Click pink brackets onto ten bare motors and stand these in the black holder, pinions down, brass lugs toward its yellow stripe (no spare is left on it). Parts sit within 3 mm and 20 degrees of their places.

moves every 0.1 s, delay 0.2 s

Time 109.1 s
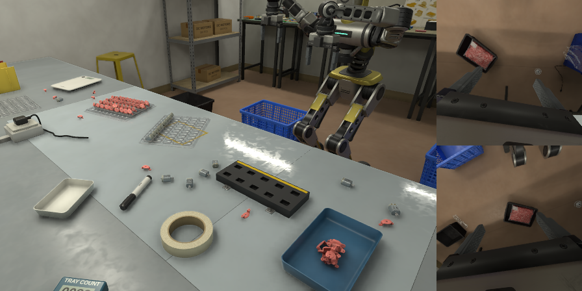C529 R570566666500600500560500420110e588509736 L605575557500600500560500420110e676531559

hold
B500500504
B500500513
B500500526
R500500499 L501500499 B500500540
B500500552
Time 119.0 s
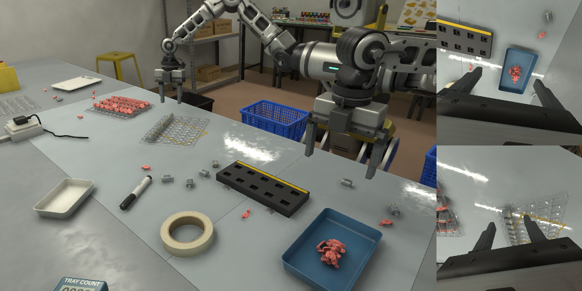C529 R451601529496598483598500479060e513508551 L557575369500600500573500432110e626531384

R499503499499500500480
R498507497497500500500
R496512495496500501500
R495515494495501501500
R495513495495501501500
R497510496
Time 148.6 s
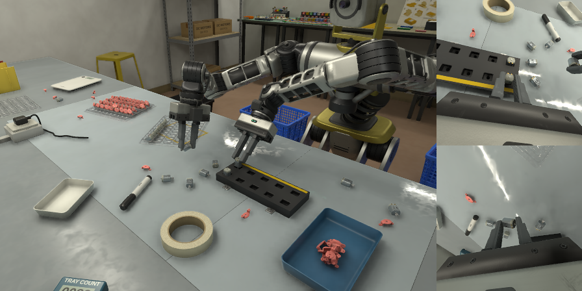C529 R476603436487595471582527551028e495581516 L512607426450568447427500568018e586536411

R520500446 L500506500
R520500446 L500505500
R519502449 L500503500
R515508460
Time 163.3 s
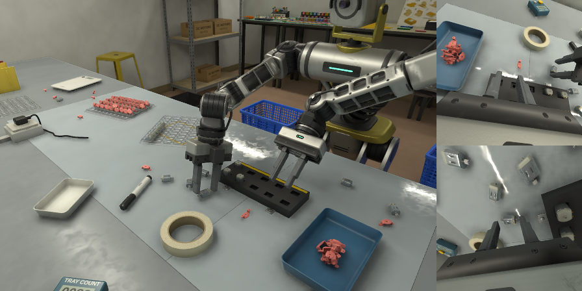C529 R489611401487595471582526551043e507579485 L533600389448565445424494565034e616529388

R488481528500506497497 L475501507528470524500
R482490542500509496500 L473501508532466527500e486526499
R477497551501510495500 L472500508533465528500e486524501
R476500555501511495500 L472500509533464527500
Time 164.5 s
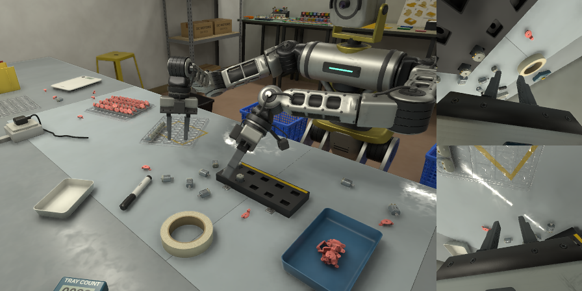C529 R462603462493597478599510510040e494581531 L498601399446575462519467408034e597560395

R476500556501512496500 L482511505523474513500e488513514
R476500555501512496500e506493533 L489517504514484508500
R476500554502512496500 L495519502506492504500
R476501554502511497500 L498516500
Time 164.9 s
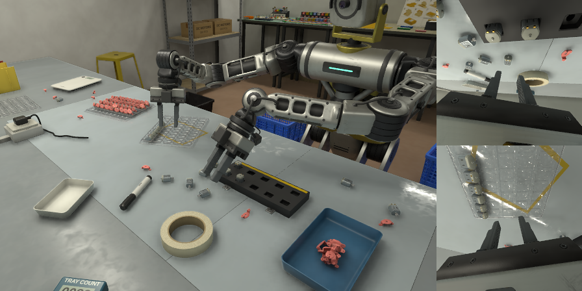C529 R453603483494598480600504494040e496578547 L492605402446577466551498414034e591566401

R480504547501510497500 L500509500500500501500
R485510535501508498500 L500503500
R491514521501505499500
R496513509
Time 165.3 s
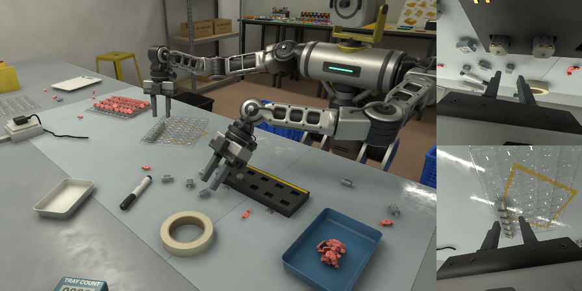C529 R445605503496598482598500480040e499574557 L491610402445576466553500415034e591569402

R499509502 L500500500
hold
hold
hold
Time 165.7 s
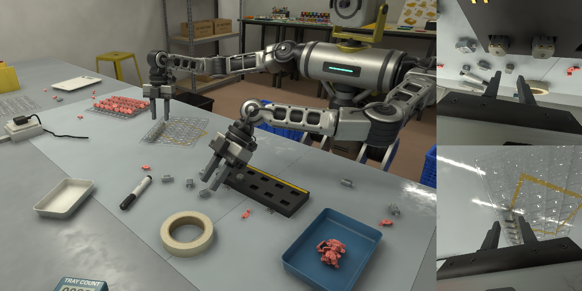C529 R444609505496598483598500478040e500574559 L491610401445576466553500415034e591569402

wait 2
R500503500 L500503500
R500506500 L499505500
R500510500 L499509501
R500512500 L499512501
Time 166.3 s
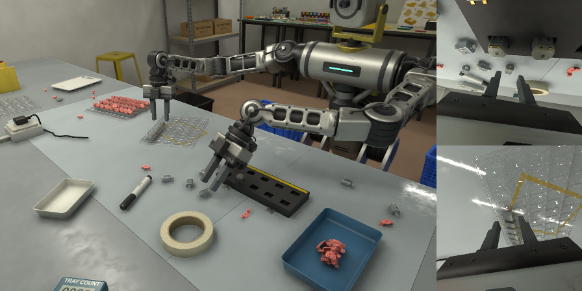C529 R444610505496598483598500478040e500574559 L491611401445576466553500415034e591569402

R500511500 L499512500
R500509500 L499508500
R500506500 L500505500
hold
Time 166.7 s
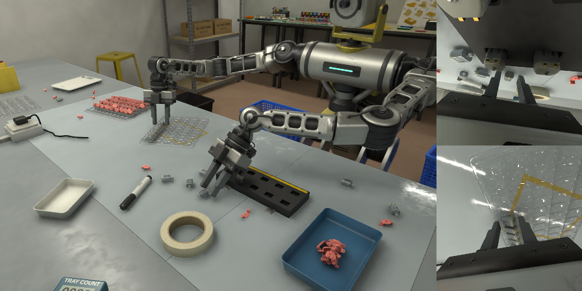C529 R444614505496598483598500478040e500575559 L491615402445576466553500415034e591571403

hold
R500502500501500499461 L500500500500500500466
hold
hold
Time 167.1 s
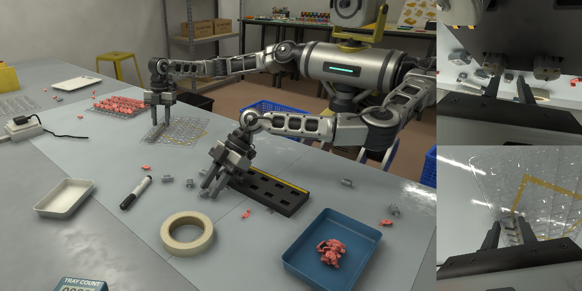C529 R444614505496598483598500478028e500575559 L491616402445576466553500415020e591572403

hold
hold
hold
hold
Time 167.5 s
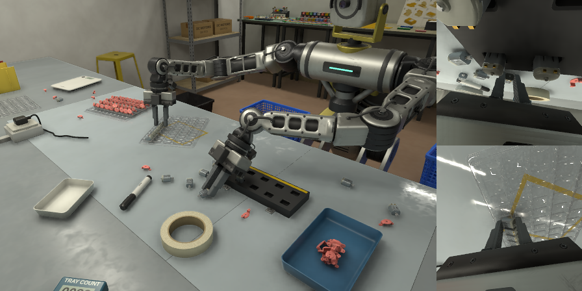C529 R444614505496599483598500478028e500576559 L491616402445576466553500415018e591572403

hold
hold
R501499501 L499498500
R501495500 L499494500
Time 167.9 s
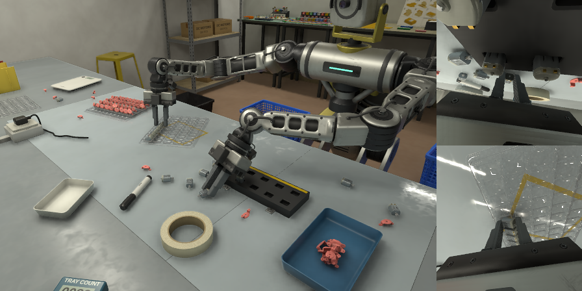C529 R444614505496599483598500478028e500576559 L491616401445576466553500415018e591572403

R500484499 L500485501
R501475497499499501500 L501477500500501499500
R506475487499497501500 L503471499497504498500
R512479473499494502500 L505472500492510495500
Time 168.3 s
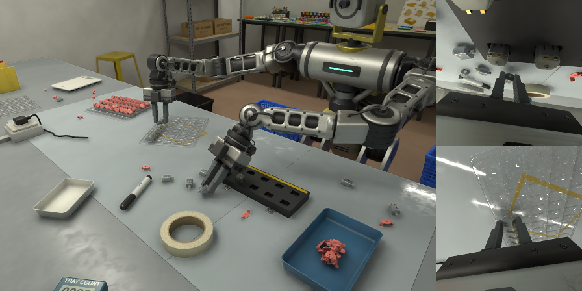C529 R444609504496598483598500479028e499574558 L491610402446577466553500415018e590569402

R518488457499490503500 L510480500482520490500e505478491
R523496447499488504500 L515489500474529485500
R525500442499487504500 L518494500469535482500
R526500442499487504500 L519497500467538480500
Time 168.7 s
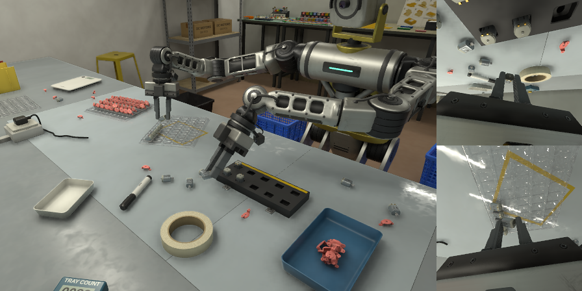C529 R451603488494598481600504491028e497577550 L495601402446575463526472407018e593561399

R526500442499486504500 L520498500467539478500
R526500441499486504500 L520499500466538476500e509477493
R525500441498486505500 L520499500466538476500e508474495
R525500442498487505500 L520498500466538475500e508472497
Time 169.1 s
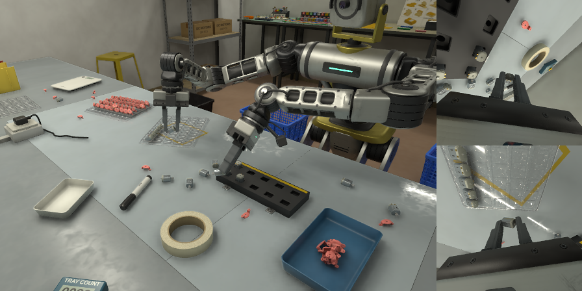C529 R462603463493598479599510511028e494581533 L503600402446572456463433435018e597552394

R526500442499487505500 L520498500466537474500
R526499441499487505500 L520498501466536473500
R525500441499487505500 L520498500467536473500
R525500442499487505500 L519498500468535472500
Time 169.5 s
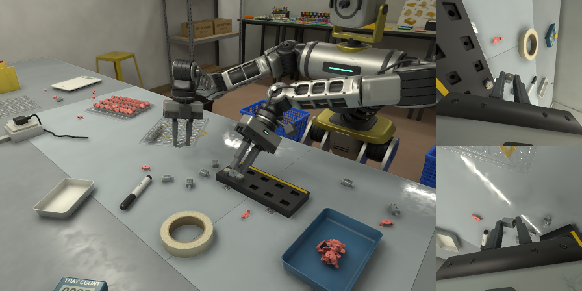C529 R473603438490597476594517530028e495581514 L512599402447569450419441504018e600541394

R525500444499487505500 L518501500470532473500e503475507
R523500448499488505500 L516504501473528477500e500479509
R517500460499491504500 L511511500481519484500
R511500475499494503500 L505517500490510491500
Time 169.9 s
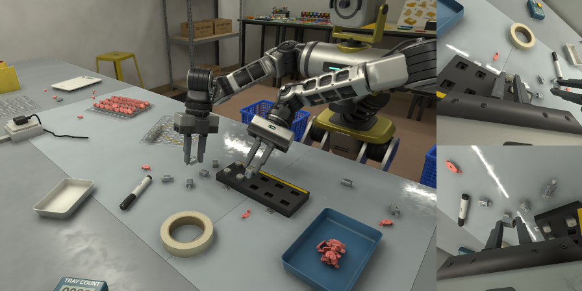C529 R483603414488596473585524547028e501578494 L520599402448565445421488560018e602531396

R504500489 L502516501496504496500
R501500497 L501511500
L500505500
L500502500501500500500
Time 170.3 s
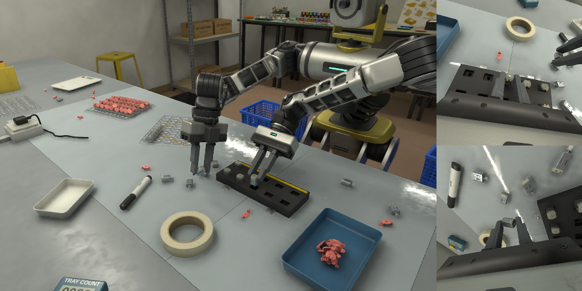C529 R486603407487595472581527551028e503577489 L521606402448564444427500568018e600533397

hold
R500500500
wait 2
R503500494
R505502488 L499501500
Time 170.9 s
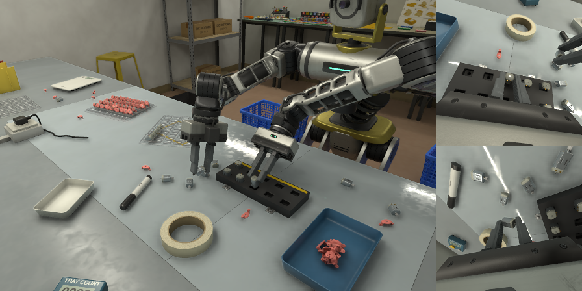C529 R486603407487595472582527551028e503577489 L521606402448565444427500568018e600533397

R507509484 L499503499
R507516485 L500505500
R505521490 L500506500
R502522496 L500507500
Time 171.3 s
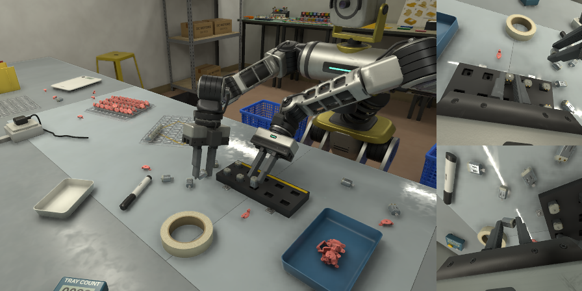C529 R489605402487595472582526551028e506577485 L521607402448565444427500568018e600534397

R500518499 L500506500
R500513500 L500503500
R499508501 L500501500
R499505501
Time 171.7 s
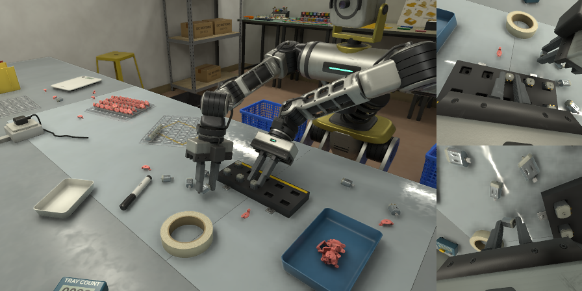C529 R490614400487595472582527551028e508580485 L521609402448565444427500568018e599535397

R500502500
hold
hold
R500501500500500500514
hold
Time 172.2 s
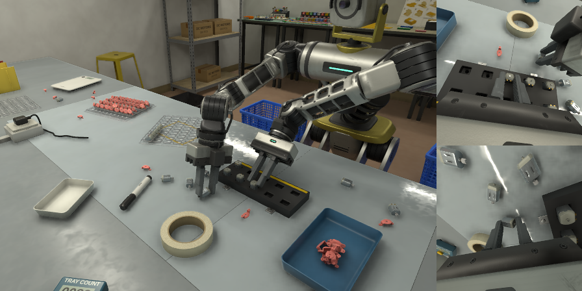C529 R489615400487595472582527551028e508580485 L521609402448565444427500568018e599535397

hold
hold
L500500500500500500511
hold
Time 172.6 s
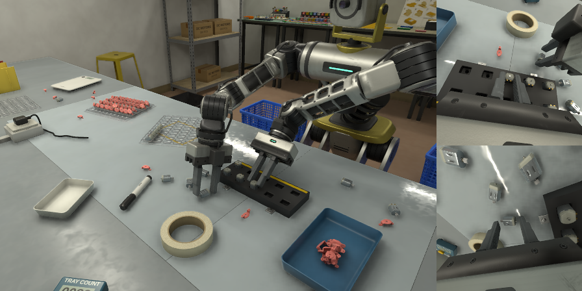C529 R489615400486595471581527551041e508580485 L521609402448565444427500568018e599535397

hold
hold
R501502501501500499500
R501499501
R501492500 L500499500
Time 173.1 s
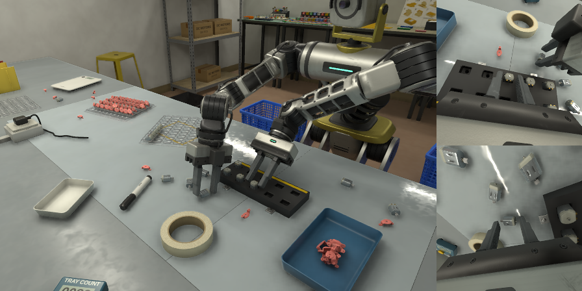C529 R489615400486595471581527551041e508580485 L521609402448565444427500568029e599535397

R501482500 L500496500
R498476504500501500500 L500490500
R494475512500503499500 L499481500501498502500
R488480525500505498500 L496478500507492507505
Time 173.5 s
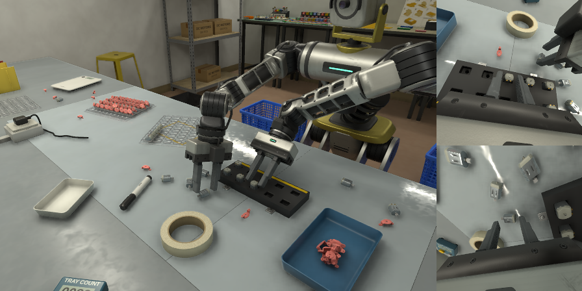C529 R489610400487595472582526551042e507577484 L521608402448565444427500568029e600534397

R481488539500508496500 L491482500516484514500
R477496549501511495500 L485490499524475521500e502511494
R475499552501512495500 L481496500530468526500e498520494
R475500553500512495500e488511541 L480499500534464528500e496526494
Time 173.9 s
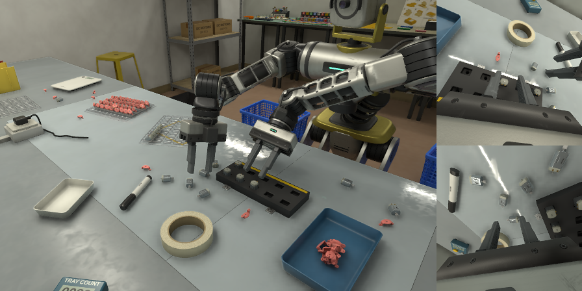C529 R483603413488596473587523543042e500578496 L518600402448566446418479553034e601535395

R474501554500512495500 L480501499535463528500e497526495
R474501554501512495500 L480501499535462528500
R474500553502512496500 L479501500535461527500
R475500553501512496500 L479501500535461526500
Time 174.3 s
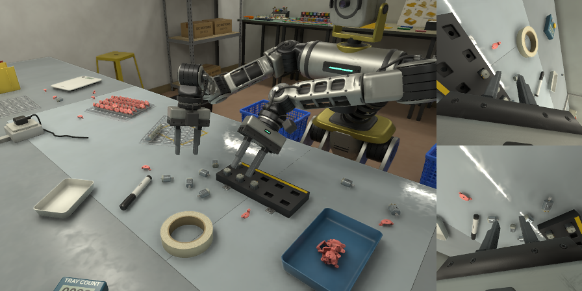C529 R471603439491597476596515525042e496582514 L509600402447571453430432477034e599546393

R475500553501512495500 L480501500535461525500
R475500554501512495500 L480500500535460524500
R475500553501512496500 L480501500535459523500e489518510
R474500553501512496500 L480502501534460521500
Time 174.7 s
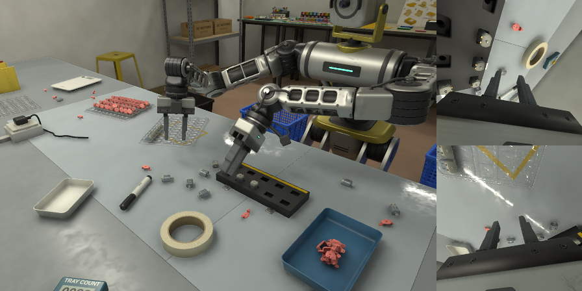C529 R462603459493597478599510510042e494581531 L501600401446574459479441422034e596557395

R474500553502512496500 L481504500532463519500
R475500553502512496500 L486510499526470515500
R476501551502511497500 L491518500516481510500
R479505544501510497500 L495520501508490505500
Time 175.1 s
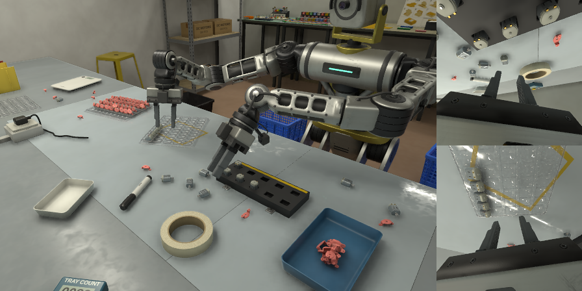C529 R451603482495598481600504492042e495578545 L493602401446577465541487410034e591565401

R485511532501508498500 L498516500
R491514520501505499500 L500510500
R496512508
R499508502
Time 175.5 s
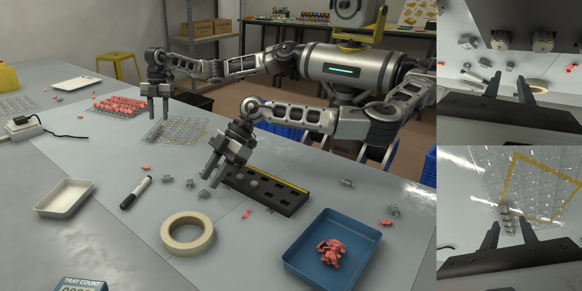C529 R443606498496598483598500479042e497576552 L491609402446577466553500416034e591569402

hold
hold
L500500500
hold
